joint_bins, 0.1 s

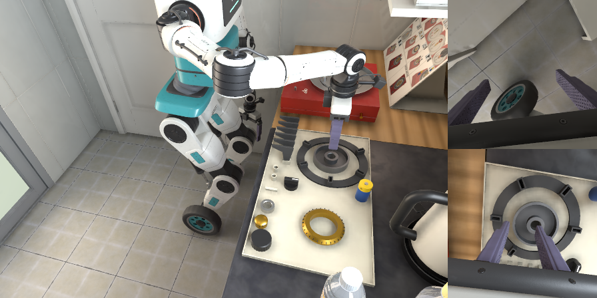R joints 95 46 -103 89 -87 80 -139, 518 -263 852, 3 1 -100, 2 -100 -1, 50. L joints 6 19 -96 22 108 -6 49, 100 318 288, -2 -6 -100, 88 -48 1, 128. Torso joints 319. Base. Camera 463 -1016 1512, -27 67 -69, 95 30 -8

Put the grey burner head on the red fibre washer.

126 132 128 127 127 126 123 101 129 128 125 129 127 129 131 255 128 128 128 128
